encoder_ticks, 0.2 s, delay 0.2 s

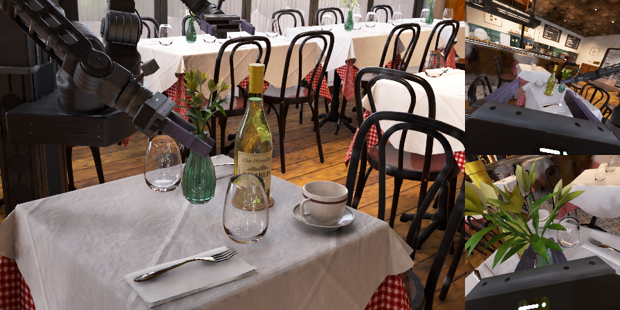R joints -35 -33 -87 129 52 13 57, 420 -517 907, 85 -3 -53, -3 -100 0, 32. L joints -65 -20 -86 137 60 58 45, 417 109 1059, 37 -92 -7, -93 -37 -1, 110. Torso joints 493. Camera 551 -1591 1261, -7 94 -32, 100 8 3
1652,1667,1060,3521,2643,2196,2702,32,1307,1817,1074,3610,2725,2710,2558,110,493

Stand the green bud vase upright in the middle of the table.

1624,1650,1041,3524,2641,2178,2689,16,1307,1817,1073,3610,2725,2711,2557,110,493
